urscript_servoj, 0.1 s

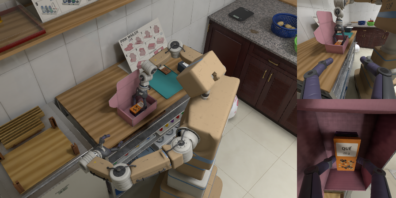R joints 98 21 -112 89 -52 7 0, 454 -116 52, 10 29 -95, -94 35 0, 50, tips 0 -34 146, 0 32 146. L joints 82 53 -95 68 -51 70 117, 421 245 167, -10 -95 -31, -99 10 0, 70, tips 0 44 146, 0 -43 147. Torso joints 521. Base. Camera -117 958 1484, 28 -60 -75, -91 -42 0
servoj([1.7072, 0.3666, -1.9631, 1.5461, -0.9079, 0.1244, -0.0013]) # right
rq_move(153) # right
set_thumb([0.000, -0.034, 0.146]) # right
set_index([0.000, 0.032, 0.146]) # right
servoj([1.4291, 0.9335, -1.6570, 1.1916, -0.8934, 1.2138, 2.0379]) # left
rq_move(113) # left
set_thumb([0.000, 0.044, 0.146]) # left
set_index([0.000, -0.043, 0.147]) # left
set_torso([0.521])
set_base([0.000, 0.000, 0.0000])

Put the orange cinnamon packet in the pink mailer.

servoj([1.6991, 0.3707, -1.9657, 1.5481, -0.9004, 0.1142, -0.0052]) # right
rq_move(183) # right
set_thumb([0.000, -0.025, 0.144]) # right
set_index([0.000, 0.018, 0.143]) # right
servoj([1.4293, 0.9329, -1.6580, 1.1904, -0.8930, 1.2150, 2.0374]) # left
set_thumb([0.000, 0.043, 0.147]) # left
set_base([0.000, 0.000, -0.0002])
